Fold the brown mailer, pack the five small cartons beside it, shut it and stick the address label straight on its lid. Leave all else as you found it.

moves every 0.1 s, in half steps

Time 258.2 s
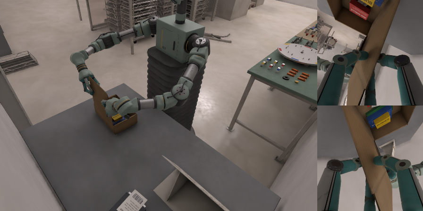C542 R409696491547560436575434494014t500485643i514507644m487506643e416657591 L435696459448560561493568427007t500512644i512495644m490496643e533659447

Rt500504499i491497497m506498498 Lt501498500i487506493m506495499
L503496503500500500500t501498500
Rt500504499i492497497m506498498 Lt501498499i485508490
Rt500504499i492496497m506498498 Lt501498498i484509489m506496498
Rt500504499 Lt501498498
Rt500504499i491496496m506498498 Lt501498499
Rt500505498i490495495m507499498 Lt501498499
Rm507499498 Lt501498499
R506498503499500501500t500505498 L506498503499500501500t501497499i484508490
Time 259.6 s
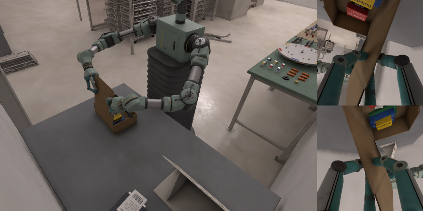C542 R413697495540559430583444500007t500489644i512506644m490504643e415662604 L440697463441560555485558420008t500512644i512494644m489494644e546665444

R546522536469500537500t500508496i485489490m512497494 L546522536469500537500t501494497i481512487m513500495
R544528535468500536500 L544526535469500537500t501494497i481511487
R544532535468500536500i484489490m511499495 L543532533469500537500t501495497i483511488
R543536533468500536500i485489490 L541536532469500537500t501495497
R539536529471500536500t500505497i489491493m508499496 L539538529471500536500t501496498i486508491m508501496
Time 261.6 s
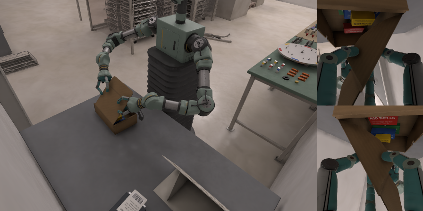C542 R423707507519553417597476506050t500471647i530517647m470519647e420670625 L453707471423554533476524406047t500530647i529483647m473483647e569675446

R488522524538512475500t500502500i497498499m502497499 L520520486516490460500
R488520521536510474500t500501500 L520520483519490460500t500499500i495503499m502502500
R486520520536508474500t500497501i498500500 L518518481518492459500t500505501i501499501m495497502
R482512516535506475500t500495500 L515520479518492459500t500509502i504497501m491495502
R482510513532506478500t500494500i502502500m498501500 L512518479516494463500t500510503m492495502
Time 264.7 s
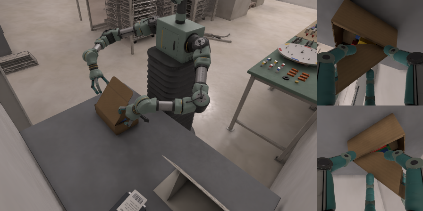C542 R411714519532578447584451479060t500461647i534520647m469518646e415660617 L462713458454579541505549413063t500539647i534481647m465480647e560664441

R522450558497490506500m498501500 L524470476518492487500
R567440546496482507500t500505500i495498500 L508466491527486478500i495502500
R599440524494478509500i497499499m504497499 L497462500532484473500t500495498i494503498m507504498
R615446497494476509500t500507498i491495497m512493497 L493462504535484470500t500499500i499500500m503502500
R620452477494476509500t500501500i499499500m501500500 L493464504536484471500m504502500
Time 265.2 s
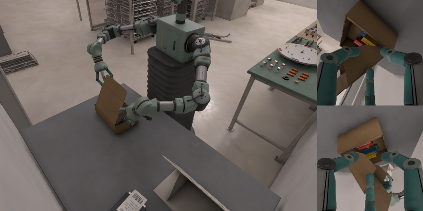C542 R421704526534578448588454488052t500467647i529517646m470517646e415655626 L465708455459577549518559422050t500532646i527484646m469482646e557660440

R623454466493476507500t500506499i493496499m505497499 L494464506536482471500m502501501
R625456463493476507500t500497501i503502502m497502502 L496464504536482471500t500501500
R625456463493476507500i503502501m498501501e492492436 L496464504536482471500
R625456463494476509500 L494464506535484473500
R624456464494478509500 L496464507535484473500
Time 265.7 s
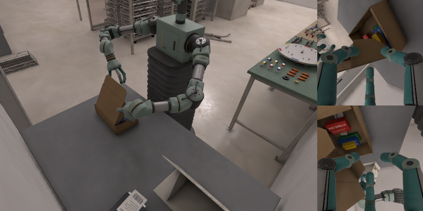C542 R448695519538578451591460506049t500467647i528516647m472516646e413654617 L463700456468569565542572445050t500533647i529483647m471483647e549657441

R624456464494478509500 L494464506535484473500
R623456463493478507500 L497464506535482470500
R623456463493476507500 L494464506535482470500
R604464470494480506500 L494464506535482470500
R566476483 L494466509536484471500
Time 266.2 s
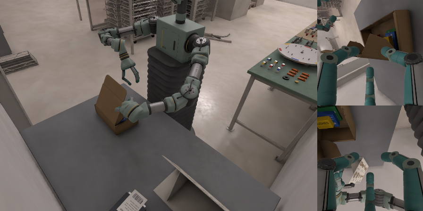C542 R472687511541579454591465522050t500467647i528517647m472516646e413652598 L462693457473557577563571469050t500533647i529483647m471483647e542655442

R531488494 L493468510536484471500
L492468511535484473500
L490466513535482473500
L492466514535482473500
L492468514536482471500
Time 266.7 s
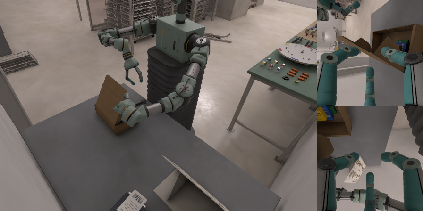C542 R476685510541579454591466524050t500467647i528517647m472516646e414651594 L460687458473544586577563492050t500533647i529483647m471483647e537655444

L492468514536484471500
L495474511529486476500
hold
L500490508
L502494507503498497500
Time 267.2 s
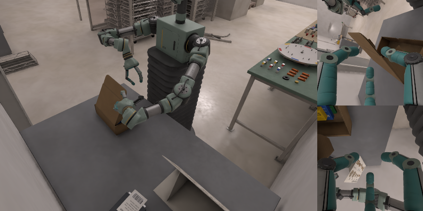C542 R476685510542579454591466524050t500467647i528517647m472516646e414652595 L458682460470530591586549512050t500533647i529483647m471483647e535656445

hold
hold
hold
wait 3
L504496507
hold
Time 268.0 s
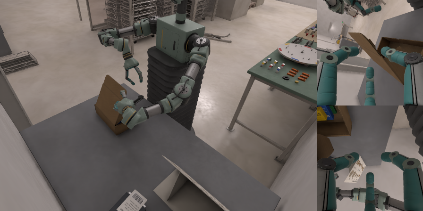C542 R476685510542579454591466524050t500467647i528517647m472516646e414652595 L458682460470530591587548513050t500533647i529483647m471483647e536656445

hold
hold
hold
L490502521501502499500
L481506540504502496500
L475510557
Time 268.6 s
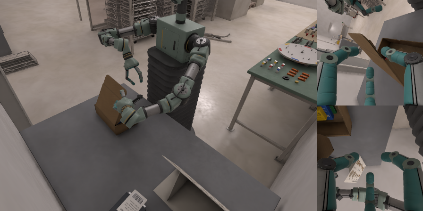C542 R476685510542579454591466524050t500467647i528517647m472516646e414652595 L457682463471529591587547513050t500533647i529483647m471483647e535657446

L478512560t500499500i499501500
L488506544496500504500t500495498i494504498m506504498
L498500525492500511500t500496500i497502500m503502500
L504494510488500516500t500494499i493504498m507504498
L509492503486500517500t500487496i484509494m515509494
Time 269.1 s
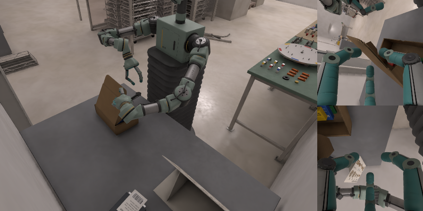C542 R476685510542578454591466524050t500467647i528517647m472516646e414652595 L454684470470531590586551511040t500528646i524486646m475486646e536660446

L509492503485500519500t500499500i498501500m501501500
L509492503485500519500t500493498i491505497m509505497
L506492503485498519500t500503503i505497504m496497504
L506492503485500519500t500496499i495503499m505503499
L507492504485500519500t500503502i505497503m495497503
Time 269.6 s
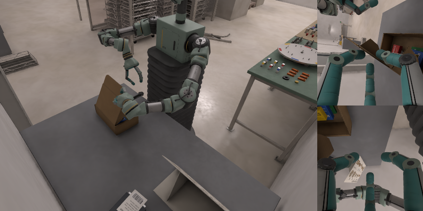C542 R476685510542579454591466524050t500467647i528517647m472516646e414652595 L455683469465537586578563504023t500521645i516491645m484490645e542661444

L509494506483500520500
L509494508483500520500
L509494508482500521500
L511496511478500526500
L514496514474500530500
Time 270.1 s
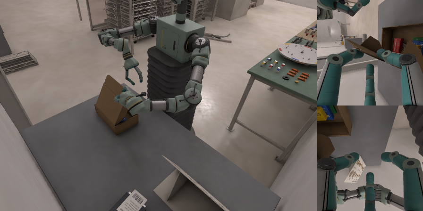C542 R476685510542579454591466524050t500467647i528517647m472516646e414652595 L457683470459542581567574495032t500524647i520488647m479488647e548662443

L514498514474498530500i501500500
L514500514476500527500
L513502513479500524500
L514504511482500521500i503501500
L513504513482500521500t500498499
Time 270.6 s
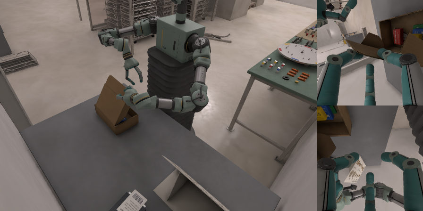C542 R476685510542579454591466524050t500467647i528517647m472516646e414652595 L459684473451546574552584483032t500525647i519487646m479488647e557664442

L513504513482500521500
L513504513482500521500t500497499i504502501
L513506510482500521500i505503501
L513506510481500523500
L510506510481500523500t500496499
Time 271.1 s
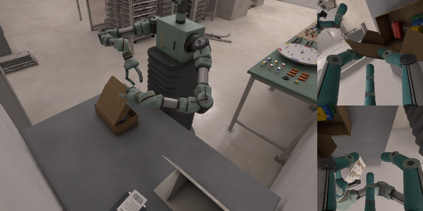C542 R476685510542579454591466524050t500467647i528517647m472516646e414652595 L461685474444547568539588472033t500526647i518486646m479488647e564666442

L511506511481500523500i506504502
L511506511480500520500i507504502
L511506511480500520500t500494498
L511506511479500522500i508504502
L511506511481500523500t500493498i509505502
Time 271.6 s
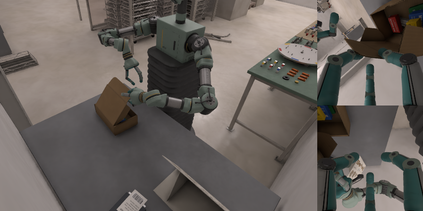C542 R476685510542579454591466524050t500467647i528517647m472516646e414652595 L463687476437546562526588461033t500527648i518487646m479488647e570669443

L510506510481502523500t500492497
L510508510479500522500i510505502
L509506508479500522500t500491496i511505501
L507504507t500490496i512505502
Lt500489496i512506502
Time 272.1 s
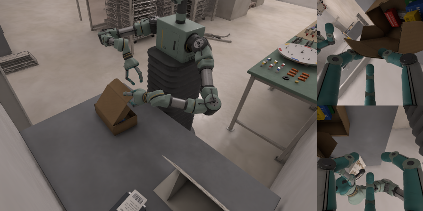C542 R476685510542579454591466524050t500467647i528517647m472516646e414652595 L464689477431544558515586452033t500527648i518487646m479488647e575671444

Lt500489496i513506502
L500498503496500501500
Lt500489495i513506502
Lt500488495
L503496503i513507502
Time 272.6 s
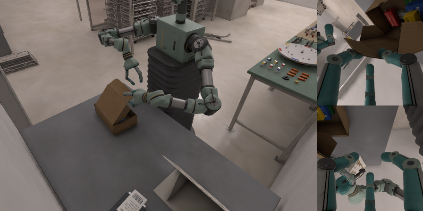C542 R476685510542579454591466524050t500467647i528517647m472516646e414652595 L464689477431544558514586451033t500526647i519487646m479488647e576672444

L504498504493500504500t500488495i514507502
L506502506487500513500
L507506507482500519500
L509508508479500522500t500488495i514507502
L510508510479500522500
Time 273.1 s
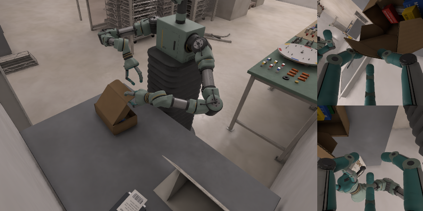C542 R476685510542579454591466524050t500467647i528517647m472516646e414652595 L465691478427541554506583445033t500525647i520487646m479488647e578673445

L510510507479500522500t500487495i514508502
L509510508479498522500
L507510507478498523500
L509510508478500523500
L509510508478500523500i514509501
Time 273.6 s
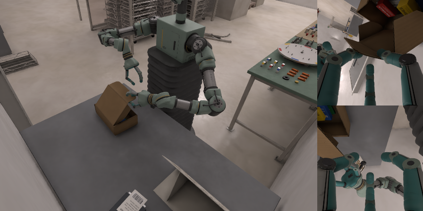C542 R476685510542579454591466524050t500467647i528517647m472516646e414652595 L466693479421537550495577436032t500524647i520487647m479488647e583676447

L507512507479500522500t500488495
L507512507479498522500
L506512506479498522500
L506512506479500522500t500489495i513510501
L506512506478500520500i513510501
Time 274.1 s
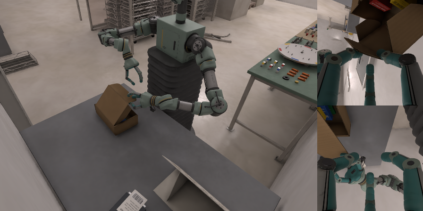C542 R476685510542579454591466524050t500467647i528517647m472516646e414652595 L468696480416530545484565426032t500523646i522487647m479488647e588680451

L506512506478500520500
L504512507479500522500
L504510507479500522500t500491496i513509501
L503506506489500511500t500492496m499500500
L500496503503498494500
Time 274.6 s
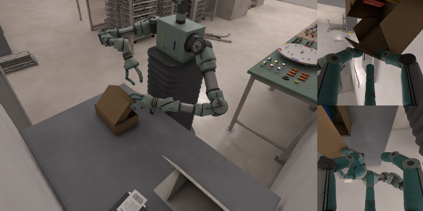C542 R476685510542579454591466524050t500467647i528517647m472516646e414652595 L468698480412524542476554419032t500523646i522488647m479488647e591684454

L496486501515498479500t500494497i514508501m498499500
L494482500524500470500t500494497i513508500m499499500
L494480500526500467500t500497497i514506500m498499500
L496482501528500466500t500496498i512505500m500499500
L496480501526500464500t500499498i513503500m498499500
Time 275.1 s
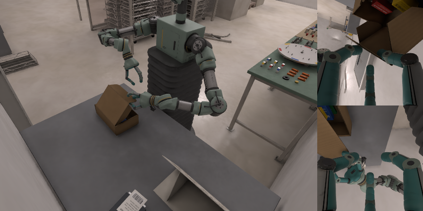C542 R476685510542579454591466524050t500467647i528517647m472516646e414652595 L467696480418534547490571431038t500524645i528491647m477487647e587679450

L496480501526502464500t500499499i511504500
L494480500526502467500t500501499i510503500m497499500
L494480500526502467500t500501500i507502500m498499500
L496482499528500466500t500502500i505500500m498499500
L497482494528500466500t500503500i503499500m498499500
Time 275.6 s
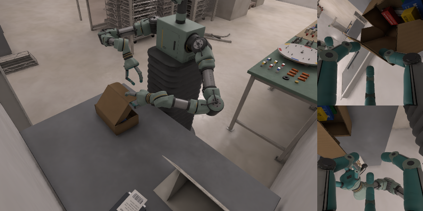C542 R476685510542579454591466524050t500467647i528517647m472516646e414652595 L467693479428543555509584446048t500529645i536491647m474485647e580674446

L498480490528500466500t500503501i502498500m498499500
L500480486528500466500t500504501i500497500m498498500
L503480483526500467500i499497500m498499500
L505478480526500470500t500503501i499497500m498499500
L517470471519500477500t500503501i497495500m498499500
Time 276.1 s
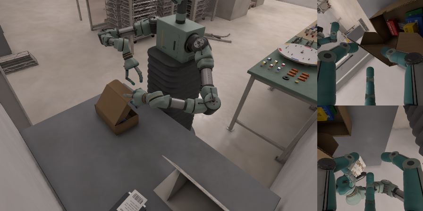C542 R476685510542579454591466524050t500467647i528517647m472516646e414652595 L467689476438547563529588463054t500533647i536486647m471484647e574670443

L531462463i495496500
L535464464t500501500
L525474477
hold
hold
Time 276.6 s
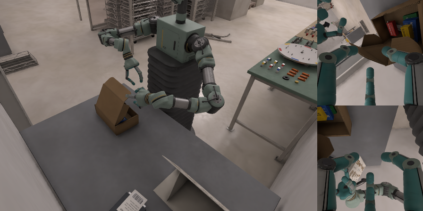C542 R476685510542579454591466524050t500467647i528517647m472516646e414652595 L472684470440547565532588466054t500535647i531483647m470483647e577665441

hold
L500498503
hold
hold
L501498501
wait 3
R483484489506494494500 L473490476487508504500t500504500i503498500m496497500
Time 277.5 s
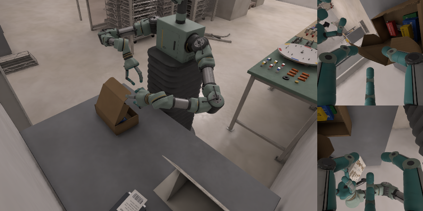C542 R476685510542579454591466524050t500467647i528517647m472516646e414652595 L472685470440547565532588466054t500535647i531483647m470483647e577665441

R464472474511488489500 L447482448475514512500t500505500
R449460461515482484500 L424476426463518518500
R446460461514482483500 L417478422459520519500
R463468472510486487500 L416488438456520519500
R481480488 L416504457456520519500
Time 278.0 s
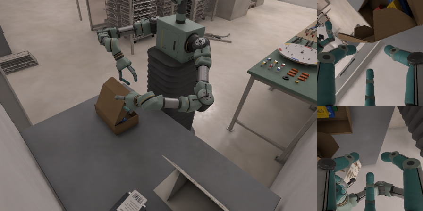C542 R468680504552578465585457529050t500467647i529517647m472516646e414646589 L460682458442554562520583447062t500540647i534481647m466480647e560659440

L418528487456520519500
L417548511456520519500
L414564528456520519500
L411570534456518519500
L411572534458518518500
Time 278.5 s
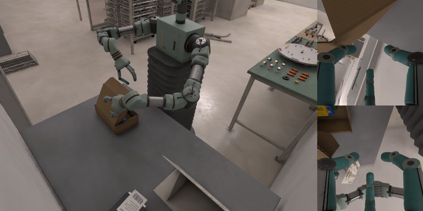C542 R467679503554577467584455530050t500467647i529517647m472516646e414646588 L441692457443564551498562421063t500540647i534481647m466480647e543660443

L413574535458518518500
L416572535458520520500
L416572538458520520500
L416572535458520520500
L414574537456520519500
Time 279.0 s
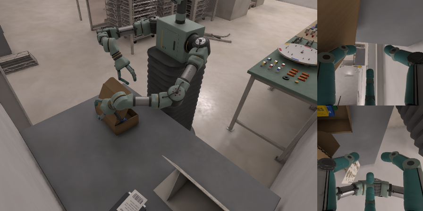C542 R467679503554577467584455530050t500467647i529517647m472516646e414646588 L422707463440569541479535409063t500540647i534481647m466480647e528665452

L416574535456518519500
L421572535461518518500
L452558532470512513500
L486542528
L509522520
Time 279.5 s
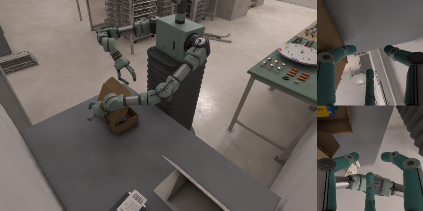C542 R467679503554577467584455530050t500467647i529517647m472516646e414646588 L409721469437571531466511407063t500540647i534481647m466480647e516669463

hold
hold
hold
Li502499500
Li502499500
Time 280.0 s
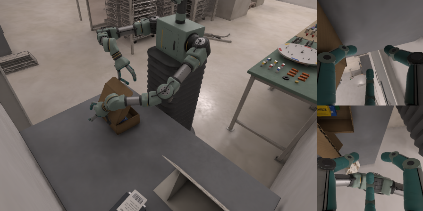C542 R467679503554577467584455530050t500467647i529517647m472516646e414646588 L410723470437571530466509406062t500540647i533481647m466480647e517670463

R503504500 Li502498499
R503518497500504500500 Li502498499
R504534499
R509546503499504501500 Li503499500
R513554510
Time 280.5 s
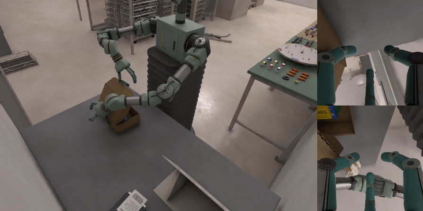C542 R467683503553577466584455529049t500468646i529517647m472516646e414648589 L410723470437571530466509406063t500540647i534480646m466480647e517670463

R516560512497504503500
R517562511496504504500
R514562508494506506500 Li502498500
R510562504493508507500t500497501
R506562500493508507500t500496501
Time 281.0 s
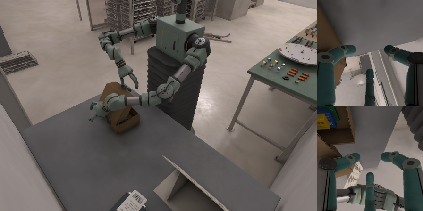C542 R470695505549578462587459527048t500469646i529517647m472516646e415656592 L410723471437571530466509406063t500540647i534480646m466480647e517671463

R501564496493510510500
R497562492490512513500
R494562489490514516500t500496500
R491560486493514518500e510526498
R490558485495516523500t500496500e510520490
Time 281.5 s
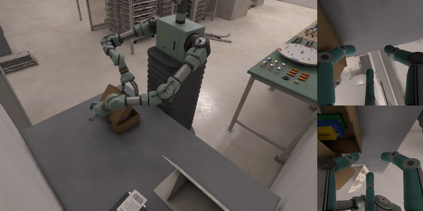C542 R469709503539580453592468522050t500467646i529517647m472516646e417664594 L410723470437571530466509406064t500540647i535480646m466480647e517671463

R490558485496516524500t500497501
R494558489496516527500
R501554493496516530500 Li500499501
R506546497496514527500
R506534500t500500499
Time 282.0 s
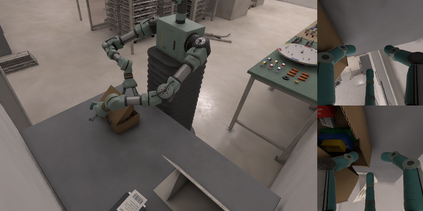C542 R467720501517584448599488512051t500465647i529517647m472516646e420668591 L410723470437571530466509406064t500540647i535480647m466480647e517671463

R503524500499504507500
R501518501t500501499
R501514501t500501500
Li500500499
hold
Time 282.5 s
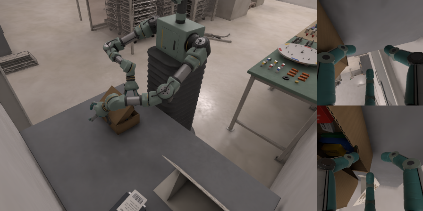C542 R467724501512584447599491509050t500467646i529517647m472516646e422671590 L410723470437571530466509406063t500540647i534480647m466480647e517671463

hold
L497498497
L494498494
L490496490
L489496489
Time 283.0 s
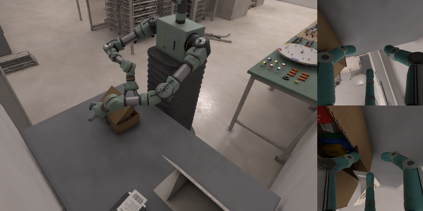C542 R467724501512584447599492509050t500467646i529517647m472516646e422671590 L408723469436571530466509406063t500540647i534480646m466480647e515670464

L486496486
Rt500500501 L488494486
L515476496501502499500
L548456508503504497500
L579438516504506496500
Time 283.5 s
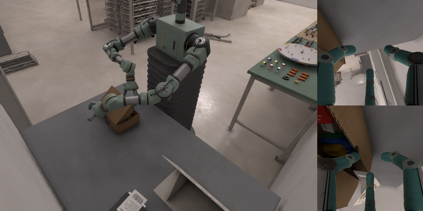C542 R467724501512584447599492509050t500468647i529517647m472516646e422671590 L409720468437571531465510407063t500540647i534480646m466480647e515668463

L595432520506508494500
Rt500499500 L598430523507508493500
L598430523507508493500
L597430524507508493500
L592434523507508493500
